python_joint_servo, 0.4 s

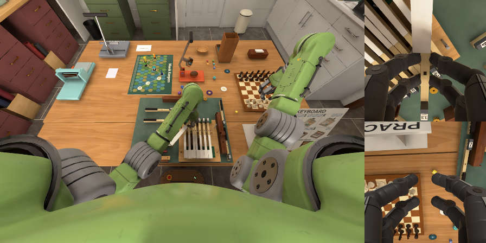R joints 30 11 87 16 116 152 -3, 504 -441 1063, 0 0 -100, 1 100 0, 17, tips 18 -17 146, 18 17 147, -18 16 147, -18 -16 147. L joints -36 -21 84 42 50 -136 -42, 416 -39 926, 0 2 -100, 63 78 1, 7, tips 18 11 146, 18 -12 146, -18 -11 146, -18 11 146. Torso joints 741. Base. Head 0 63. Camera 96 -2 1567, 45 0 -89, 0 -100 0
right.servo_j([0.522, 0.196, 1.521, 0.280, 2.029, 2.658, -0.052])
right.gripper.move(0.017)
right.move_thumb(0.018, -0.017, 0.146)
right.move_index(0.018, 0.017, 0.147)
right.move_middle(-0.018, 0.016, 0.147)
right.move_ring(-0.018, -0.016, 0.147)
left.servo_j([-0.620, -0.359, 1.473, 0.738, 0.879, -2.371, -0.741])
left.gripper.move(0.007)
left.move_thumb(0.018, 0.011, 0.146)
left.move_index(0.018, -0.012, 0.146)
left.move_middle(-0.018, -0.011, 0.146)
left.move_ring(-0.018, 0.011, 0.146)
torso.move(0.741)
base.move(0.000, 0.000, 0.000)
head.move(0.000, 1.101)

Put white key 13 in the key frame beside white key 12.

right.servo_j([0.522, 0.199, 1.524, 0.275, 2.027, 2.662, -0.055])
right.move_index(0.018, 0.016, 0.147)
left.servo_j([-0.805, -0.106, 1.393, 0.505, 0.811, -2.254, -0.185])
left.gripper.move(0.000)
left.move_thumb(0.018, -0.006, 0.138)
left.move_index(0.018, 0.012, 0.134)
left.move_middle(-0.018, 0.013, 0.133)
left.move_ring(-0.018, -0.012, 0.133)
torso.move(0.739)
head.move(0.000, 1.098)
